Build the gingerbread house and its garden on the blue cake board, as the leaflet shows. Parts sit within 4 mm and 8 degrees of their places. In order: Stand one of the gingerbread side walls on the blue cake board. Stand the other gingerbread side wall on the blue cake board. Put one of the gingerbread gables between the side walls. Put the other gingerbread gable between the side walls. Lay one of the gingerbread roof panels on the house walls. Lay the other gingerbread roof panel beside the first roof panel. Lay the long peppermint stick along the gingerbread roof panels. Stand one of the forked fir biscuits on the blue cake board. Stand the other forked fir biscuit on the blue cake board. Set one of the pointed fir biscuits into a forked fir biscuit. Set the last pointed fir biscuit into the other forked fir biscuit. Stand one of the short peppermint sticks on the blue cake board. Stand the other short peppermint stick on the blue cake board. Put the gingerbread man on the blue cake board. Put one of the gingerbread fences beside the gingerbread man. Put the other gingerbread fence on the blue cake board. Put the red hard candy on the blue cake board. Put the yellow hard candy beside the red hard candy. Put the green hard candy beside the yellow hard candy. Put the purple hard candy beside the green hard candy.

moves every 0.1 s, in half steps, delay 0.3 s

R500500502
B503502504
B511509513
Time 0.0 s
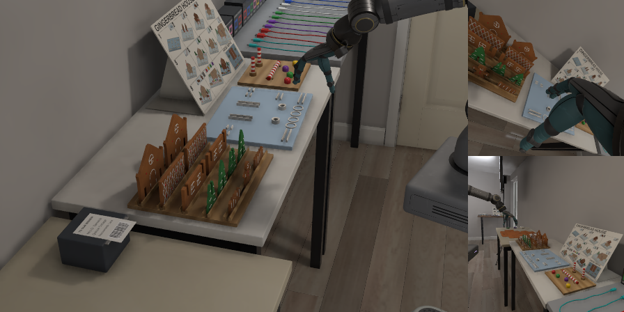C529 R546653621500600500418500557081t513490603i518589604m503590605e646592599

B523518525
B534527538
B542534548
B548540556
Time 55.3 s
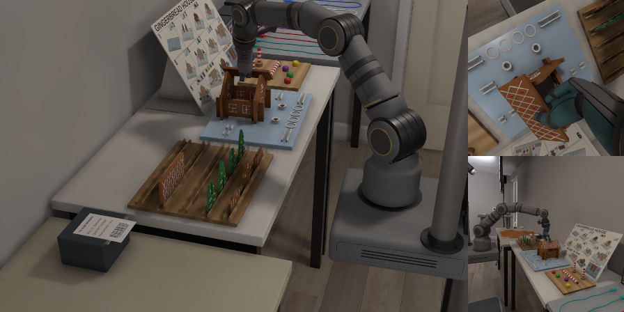C529 R505677697499563577488577437003t513530604i518545605m504545605e559622622

hold
hold
Rt500504499i500498499m500499500
Rt500501500i500501500m500501500
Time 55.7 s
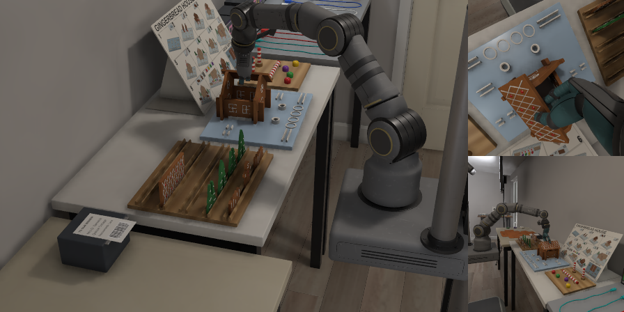C529 R504679697500563578488577437004t513529604i518545605m504545605e559622622

Rt500499500
Rt500499500i500502500m500502500
Rt500498500i500502500m500503500
Rt500498500i500503500m500503500
Rt500497500i500503500m500503500
Ri500504500m500503500
Rt501500500i500504500m500504500
Rt500502500
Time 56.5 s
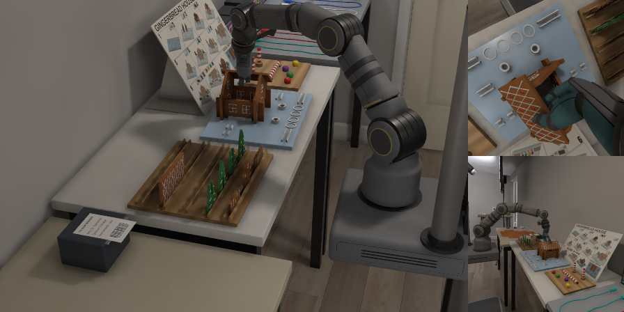C529 R504679697500563577488577437010t513526605i518548605m504548605e559622622

R499496496t500499500i500504500m500505500
R496490487t500498500
R492476476t500498500m500502500
R490462464
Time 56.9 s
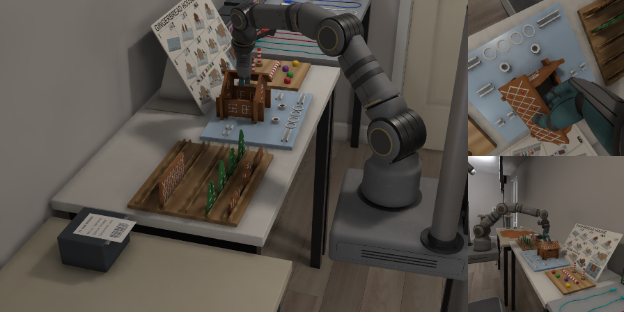C529 R504679697500563577488577437014t513525605i518552605m504553605e559622622

R482458448494506501500
R471468428486518502500
R459484414475528502500
R453494403471534501500
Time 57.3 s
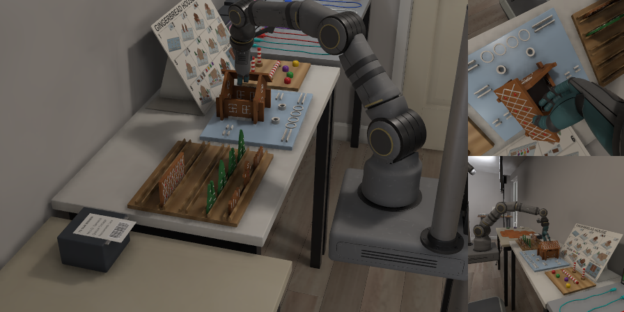C529 R503675692500563578488577437019t513524605i518555605m504555605e559620619

R452502401469536501500
R452506399469536503500
R454506401469536503500
R457508406469536503500
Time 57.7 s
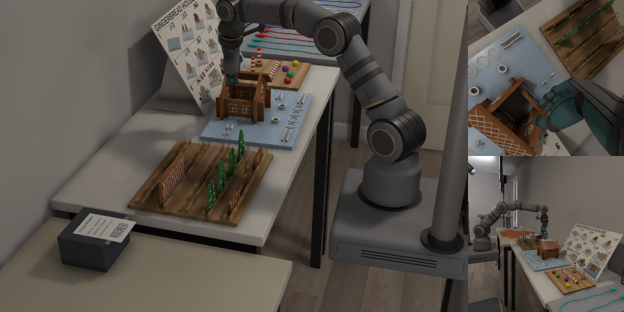C529 R497672677511573567477568430019t513524605i518555605m504555605e557620616

R461508415469536503500
R464508425469536503500
R468506436469536503500
R471504442469536503500
